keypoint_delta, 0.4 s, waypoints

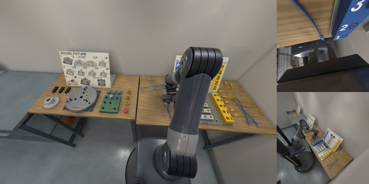R 234 591 302, 7 67 -74, 100 0 10, 30. Base. Camera 662, 0 78 63, 100 0 0

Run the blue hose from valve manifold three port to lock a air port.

R499507493508500499499500500 B500500500
